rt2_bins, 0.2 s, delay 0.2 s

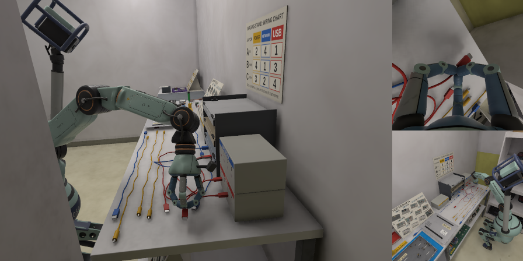R 538 -414 42, -9 -46 -88, -93 -29 25, 1, tips 0 -10 133, 6 3 131, -7 6 134. Base. Camera 536 -974 448, 8 95 -31, 99 -10 -6

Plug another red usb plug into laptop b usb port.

0 129 146 135 137 126 154 255 128 128 128 128 128 128 128 128 128 128 128 128
